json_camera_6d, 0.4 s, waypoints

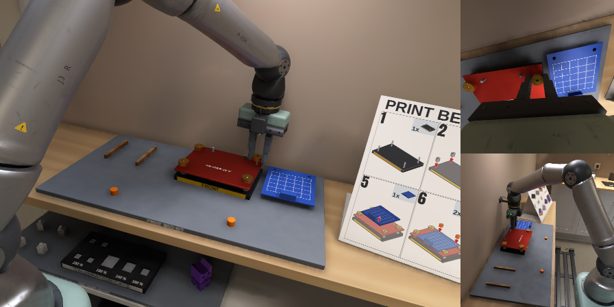R 69 5 736, -9 88 47, 92 26 -31, 24. Camera 1261, 9 -88 -46
{"arm": {"position": [0.069, 0.005, 0.736], "rotation": [0.388, -0.401, 0.830, 0.917, 0.255, -0.306], "gripper": 0.024}}

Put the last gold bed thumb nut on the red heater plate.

{"arm": {"position": [0.068, 0.011, 0.740], "rotation": [0.388, -0.399, 0.831, 0.917, 0.255, -0.306], "gripper": 0.001}}
